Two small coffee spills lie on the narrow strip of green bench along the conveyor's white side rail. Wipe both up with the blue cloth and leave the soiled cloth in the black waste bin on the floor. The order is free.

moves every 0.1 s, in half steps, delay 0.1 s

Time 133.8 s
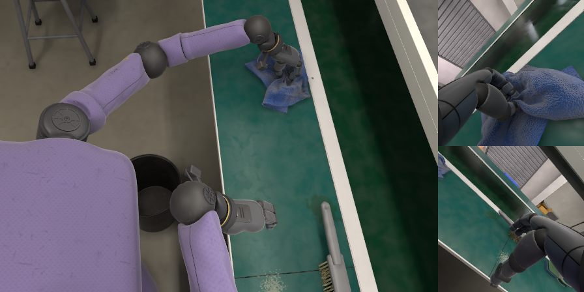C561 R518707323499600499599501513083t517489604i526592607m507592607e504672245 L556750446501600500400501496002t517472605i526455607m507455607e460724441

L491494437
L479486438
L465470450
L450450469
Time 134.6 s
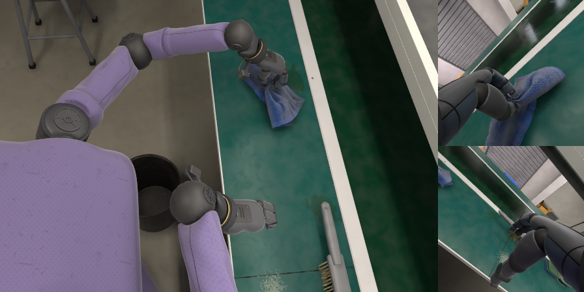C561 R518707323499600499599501513083t517489604i526592607m507592607e504672245 L541736431500600500400500496002t517472605i526455607m507455607e451722446

L447436492
L459454493
L475472493
L488486497
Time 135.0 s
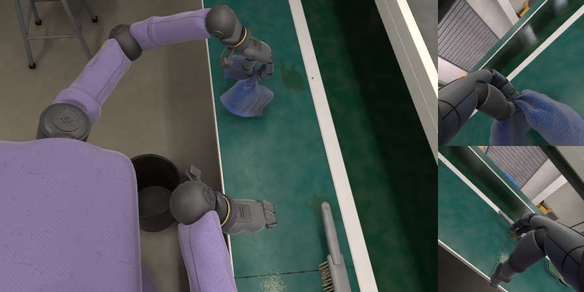C561 R518707323499600499599501513083t517489604i526592607m507592607e504672245 L531725429500600500400500496002t517472605i526455607m507455607e445717449

hold
hold
hold
hold
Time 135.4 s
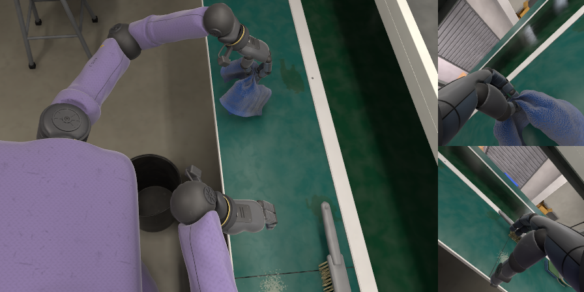C561 R518707323499600499599501513083t517489604i526592607m507592607e505672245 L530724429500600500400500496002t517472605i526455607m507455607e444717450

hold
hold
hold
hold
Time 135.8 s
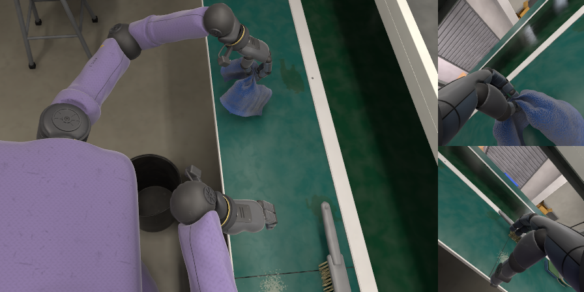C561 R518707323499600499599501513083t517489604i526592607m507592607e504672245 L530724429500600500400500496002t517472605i526455607m507455607e444717449

hold
hold
hold
hold
